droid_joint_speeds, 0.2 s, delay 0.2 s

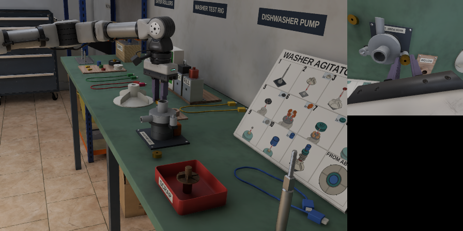R joints -33 93 83 73 89 98 105, 855 -42 110, 0 0 -100, -57 82 0, 25. Torso joints 600. Camera 719 -1073 448, 16 92 -35, 99 -16 4

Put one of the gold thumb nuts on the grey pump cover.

[-0.01, 0.00, -0.01, 0.00, 0.00, 0.00, 1.99, 1.00, -0.003]
